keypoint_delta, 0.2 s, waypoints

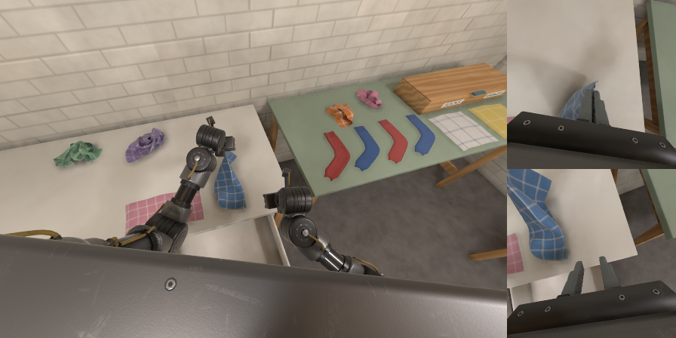R 76 662 295, -17 89 43, 97 8 22, 30. L -121 626 506, 6 87 50, 100 -9 3, 2. Base. Head 6 57. Camera 1597, 0 84 54, 100 0 0

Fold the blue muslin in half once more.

R453514504501503496502505490 L500500500504499500496500500 E500500
